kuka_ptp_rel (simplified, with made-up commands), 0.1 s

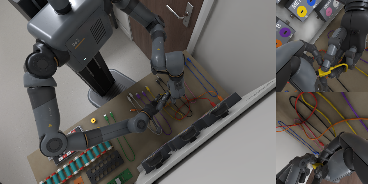R joints 48 56 -83 97 -10 28 -115, 513 36 114, 11 94 31, -2 31 -95, 2, tips 16 36 123, 24 55 125, 6 55 124, -14 42 56. L joints 32 27 -35 115 37 -94 18, 524 52 111, -16 13 -98, -78 60 21, 15, tips 17 -24 107, 26 -68 109, 6 -43 72, -13 -41 64. Torso joints 661. Base. Camera 587 -229 911, -25 23 -94, 82 56 -8

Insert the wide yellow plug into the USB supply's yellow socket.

R: GRIP(0.0)
L: PTP_REL {A1 0.37, A2 -0.09, A3 0.16, A4 0.02, A5 0.22, A6 -0.38, A7 0.11}
L: GRIP(15.1)
